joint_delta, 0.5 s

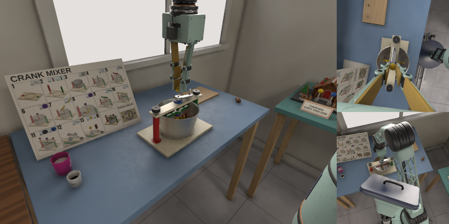R joints -28 27 122 -2 31 100, 572 287 220, 1 -1 -100, -94 -34 0, 22. Torso joints 150. Base. Camera -10 607 488, 78 -37 -51, -41 -91 3

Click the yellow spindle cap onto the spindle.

R502507502513490483490 B500500500
